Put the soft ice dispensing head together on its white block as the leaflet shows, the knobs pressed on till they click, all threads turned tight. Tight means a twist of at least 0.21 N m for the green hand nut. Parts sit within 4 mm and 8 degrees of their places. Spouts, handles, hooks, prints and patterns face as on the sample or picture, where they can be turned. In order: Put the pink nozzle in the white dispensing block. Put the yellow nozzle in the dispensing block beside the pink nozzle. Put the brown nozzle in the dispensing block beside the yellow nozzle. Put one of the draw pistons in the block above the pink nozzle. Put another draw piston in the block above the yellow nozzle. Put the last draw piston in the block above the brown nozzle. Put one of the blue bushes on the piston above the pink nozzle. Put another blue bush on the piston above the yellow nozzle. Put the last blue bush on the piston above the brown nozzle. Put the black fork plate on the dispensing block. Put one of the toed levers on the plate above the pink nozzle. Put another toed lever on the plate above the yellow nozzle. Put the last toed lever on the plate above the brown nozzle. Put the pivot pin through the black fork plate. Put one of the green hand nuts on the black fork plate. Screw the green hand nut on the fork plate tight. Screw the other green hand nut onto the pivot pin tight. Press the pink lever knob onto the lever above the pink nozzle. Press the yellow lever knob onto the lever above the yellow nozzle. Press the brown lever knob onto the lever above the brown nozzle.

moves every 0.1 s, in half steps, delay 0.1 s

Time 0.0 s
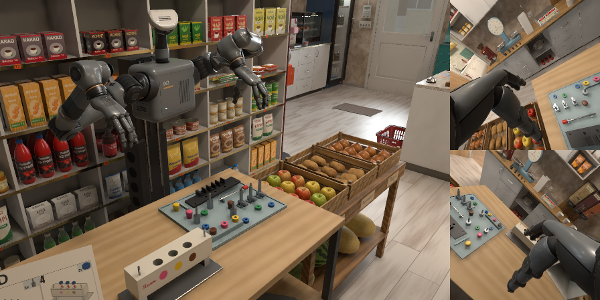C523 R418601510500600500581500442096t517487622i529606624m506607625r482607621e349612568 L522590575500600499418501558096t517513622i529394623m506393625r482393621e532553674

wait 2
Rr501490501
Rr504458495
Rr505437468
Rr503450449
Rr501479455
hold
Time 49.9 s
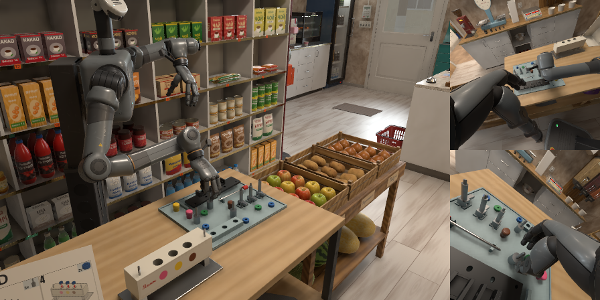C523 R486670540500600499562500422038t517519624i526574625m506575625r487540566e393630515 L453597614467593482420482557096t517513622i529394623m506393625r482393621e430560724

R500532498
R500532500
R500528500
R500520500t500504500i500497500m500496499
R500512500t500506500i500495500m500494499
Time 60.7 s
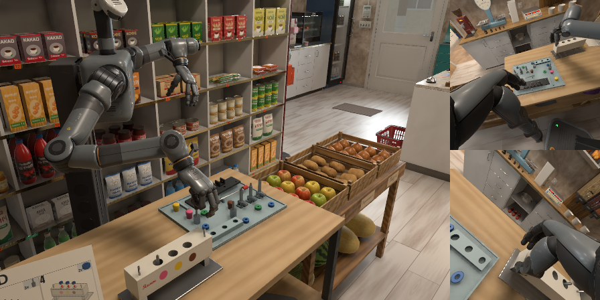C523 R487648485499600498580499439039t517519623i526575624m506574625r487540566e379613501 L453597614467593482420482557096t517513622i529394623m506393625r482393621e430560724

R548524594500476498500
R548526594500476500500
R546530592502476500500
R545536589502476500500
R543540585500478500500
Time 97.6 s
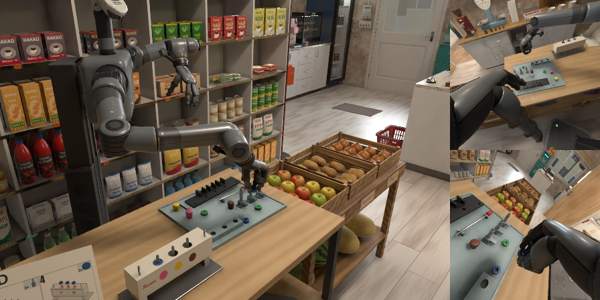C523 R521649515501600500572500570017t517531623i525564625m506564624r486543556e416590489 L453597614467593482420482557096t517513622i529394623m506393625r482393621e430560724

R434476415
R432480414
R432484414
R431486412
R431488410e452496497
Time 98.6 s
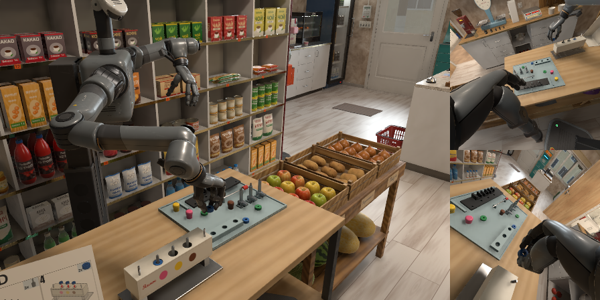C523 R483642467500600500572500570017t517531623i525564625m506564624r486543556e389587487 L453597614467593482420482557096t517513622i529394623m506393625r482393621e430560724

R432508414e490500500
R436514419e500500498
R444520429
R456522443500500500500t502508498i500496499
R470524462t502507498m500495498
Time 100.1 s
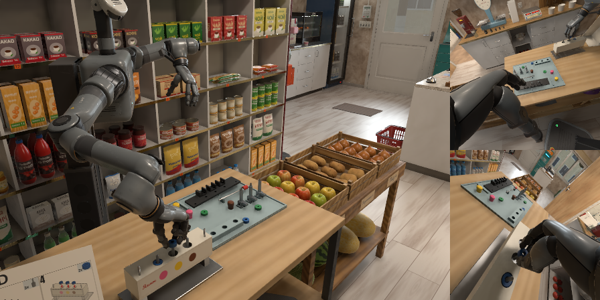C523 R464650444499600499572501570017t517530624i525564624m506564625r486543556e389589487 L453597614467593482420482557096t517513622i529394623m506393625r482393621e430560724

R500512500
R500512500
R500510500
R498510500
R498510500
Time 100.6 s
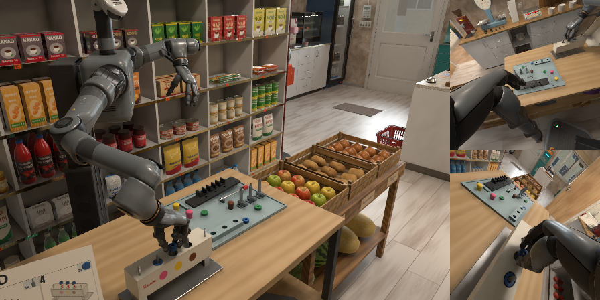C523 R464653444499600499572501570017t517530624i525564624m506564625r486543556e390590488 L453597614467593482420482557096t517513622i529394623m506393625r482393621e430560724

R500512500
R500512500
R498508500
hold
R500500500
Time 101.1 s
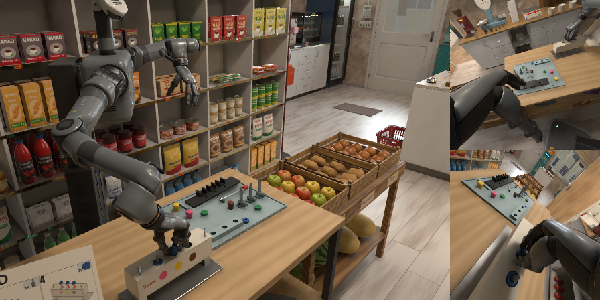C523 R464656444499600499572501570017t517530624i525564624m506564625r486543556e391592488 L453597614467593482420482557096t517513622i529394623m506393625r482393621e430560724

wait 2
Rt500504499i500498499m500498499
Rt500499500i500499500m500499500
Ri500501500m500501500
Rt500499500i500502500m500502500
Rt500498500i500503500m500503500
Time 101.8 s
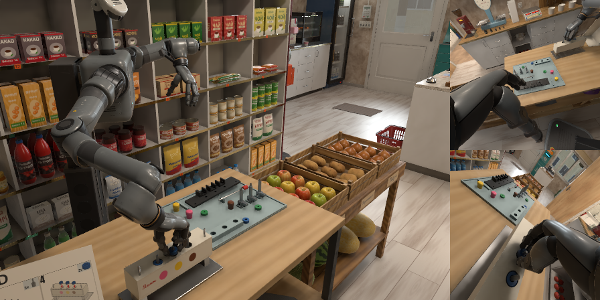C523 R464656444499600499572501570020t517529624i525565624m506566625r486543556e391592488 L453597614467593482420482557096t517513622i529394623m506393625r482393621e430560724

Rt500497500i500503500m500503500
Rt500493500i500505500m500505500r500498504
Rt500495500r500497506
Rm500502500r500498507
Rr500499506
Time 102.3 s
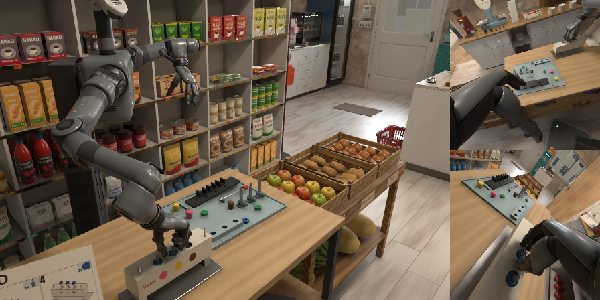C523 R464656444499600499572501570032t517523624i526571624m506571625r487541561e391592488 L453597614467593482420482557096t517513622i529394623m506393625r482393621e430560724

R500488502r500500504
R501466504
R513450519500494500500r500500501
R532446547500484500500r500500501e497472493
R549456568500478500500t500498500i500501500m500502500
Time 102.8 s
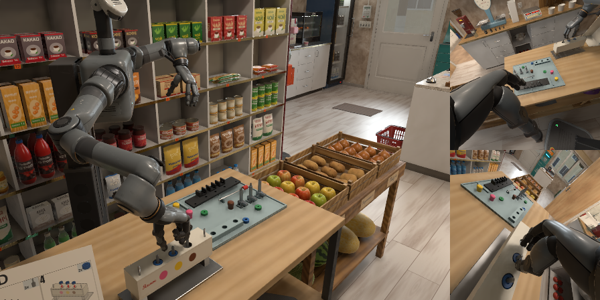C523 R466648447499600499569501572032t517522624i526571624m506571625r487540566e389588487 L453597614467593482420482557096t517513622i529394623m506393625r482393621e430560724

R559472580500474500500
R563486587500474500500i500501500m500501500
R565496587502474500500
R563504587502474500500
R563510587500476500500
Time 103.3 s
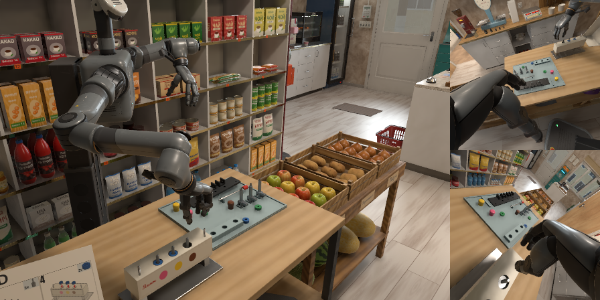C523 R482643469499600499550501587035t517521624i526572625m506573625r487540567e398587486 L453597614467593482420482557096t517513622i529394623m506393625r482393621e430560724

R563514587500476500500e552502503
R563518587500474498500
R560522584500474498500
R560528582502474498500
R561534580502476500500
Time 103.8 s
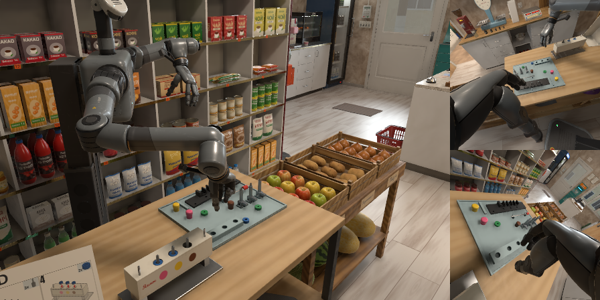C523 R499648492499600499528501596035t517521624i526572625m506573625r487540567e414591489 L453597614467593482420482557096t517513622i529394623m506393625r482393621e430560724

R561540580500476500500
R557546576500474498500
R552554573500474498500
R542560561500478498500
R531562542500482498500
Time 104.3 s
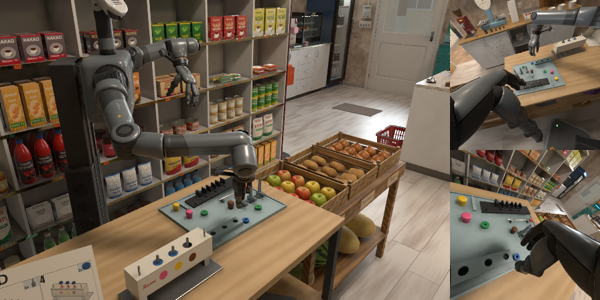C523 R516663513499600500503501600035t517521624i526572625m506573625r487540567e434601500 L453597614467593482420482557096t517513622i529394623m506393625r482393621e430560724

R520554526500486500500
R510542514500492500500
R503528505498496498500
hold
R498502498500500500500
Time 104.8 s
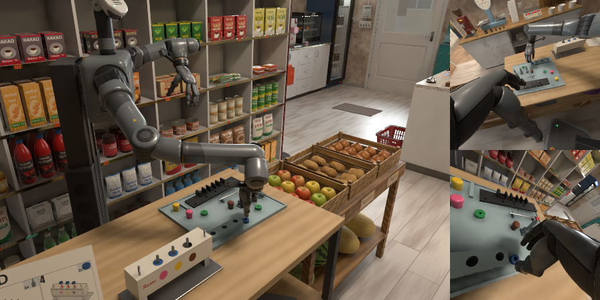C523 R519673517500600499495501600035t517521624i526572625m506573625r487540567e440605507 L453597614467593482420482557096t517513622i529394623m506393625r482393621e430560724

hold
hold
R500512500
R498524500
R500532500
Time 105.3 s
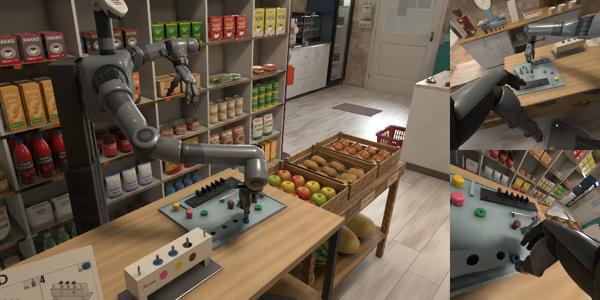C523 R518675517499600499495501600035t517521624i526572625m506573625r487540567e440606508 L453597614467593482420482557096t517513622i529394623m506393625r482393621e430560724

R500532500
R500528500
R500520500t500505500i500498500m500497500
R500512500t500507500i500496500m500495500
R500504500i500496500m500495500
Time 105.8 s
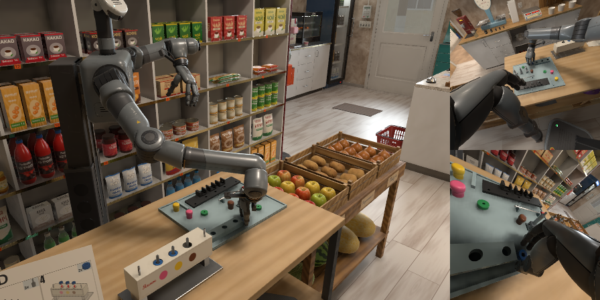C523 R518682517499600500495500600029t517525624i526571625m506570625r487540567e442608511 L453597614467593482420482557096t517513622i529394623m506393625r482393621e430560724

R500502500t500506500i500495500m500494500
Rt500505500i500495500m500494500
Rt500506500i500495500m500494500
Rt500504499i500495500m500497499
Rt500503499i500499500
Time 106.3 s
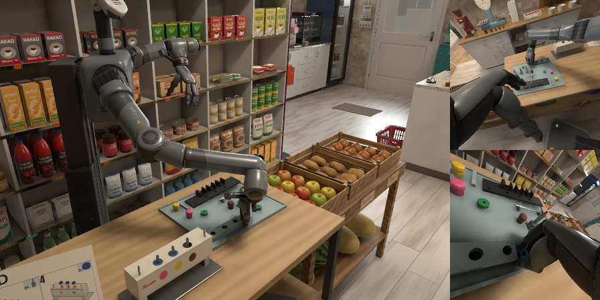C523 R518682517499600499495501600019t517529625i525564625m506563625r487540567e442608511 L453597614467593482420482557096t517513622i529394623m506393625r482393621e430560724

Rt500508498i500498500m500497499r500500499
R500498500500502500500t501512497i500497499m500495498r500500497
R498480500500504500500t501515496i500495498m500493498
R497458495500508500500t501513496i500494498m500493497r500500497
R490440488500518500500m500492497r500500497e461478456
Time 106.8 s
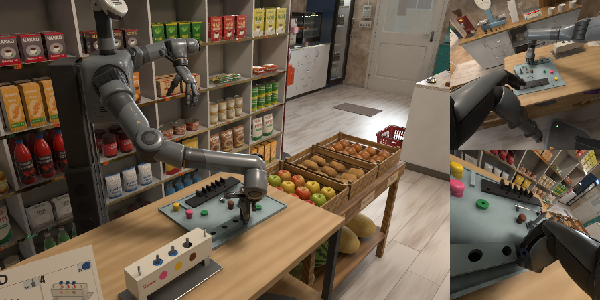C523 R518679517499600499497501600016t517531624i525564625m506563625r487540564e440607508 L453597614467593482420482557096t517513622i529394623m506393625r482393621e430560724

R484434479500528500500r500500497
R477434469500534500500r500500497
R472438462502536500500
R467444455502538500500r500501497
R464450451500538500500
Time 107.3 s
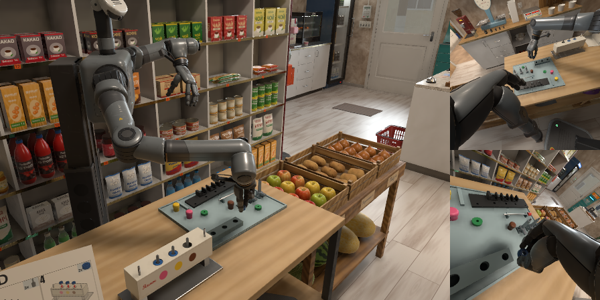C523 R513662509499600499526501597016t517531624i525564625m506563625r487541560e423599494 L453597614467593482420482557096t517513622i529394623m506393625r482393621e430560724

R463456446500536500500
R461460444502536500500r500501499
R459466444502536500500
R458470441500536500500
R456474439500536500500
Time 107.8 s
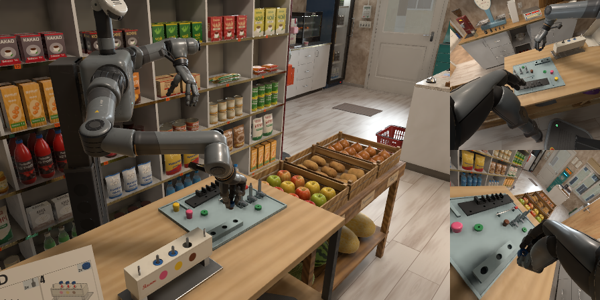C523 R503651495499600500557500582016t517531623i525564625m506563625r487542557e404590487 L453597614467593482420482557096t517513622i529394623m506393625r482393621e430560724

R457478437500536502500
R457480437500536502500
R457482437500536500500e441484499
R455486437500536500500
R455488437500536500500
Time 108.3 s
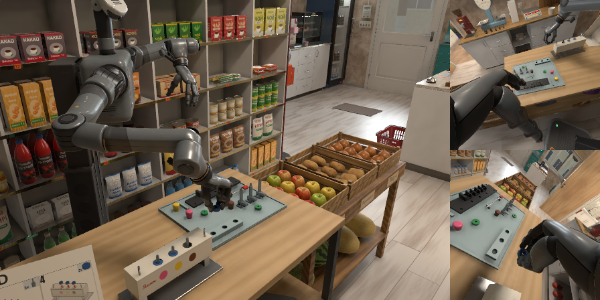C523 R491645477499600500582501558016t517531623i525564625m506563625r487542557e387586487 L453597614467593482420482557096t517513622i529394623m506393625r482393621e430560724

R457490437500536500500
R457492435498536502500
R457498437498536502500
R456502441500534500500
R463510446500528500500
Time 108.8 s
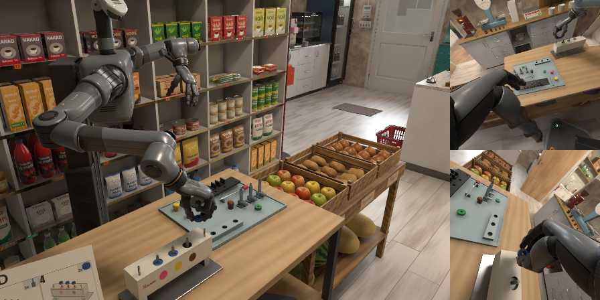C523 R478643460499600499596501527016t517531623i525564625m506563625r487542557e376586489 L453597614467593482420482557096t517513622i529394623m506393625r482393621e430560724

R471518458500520500500e483498505
R484528477500510500500
R495530493
R500520500
hold
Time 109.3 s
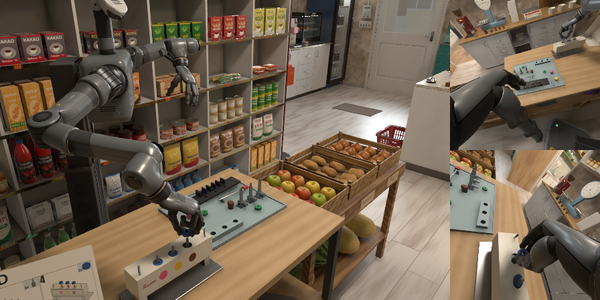C523 R473649453499600500599501515016t517531623i525564625m506563625r487542557e374587490 L453597614467593482420482557096t517513622i529394623m506393625r482393621e430560724

hold
R500498500
hold
R502500500499502496500
R500500502497502493500
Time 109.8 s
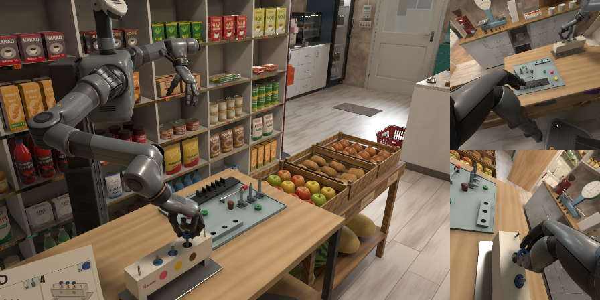C523 R473649453500600499599500515016t517531623i525564625m506563625r487542557e373588490 L453597614467593482420482557096t517513622i529394623m506393625r482393621e430560724

R498504502497500495500
R500508502
R502510502
R500512500
R500512498
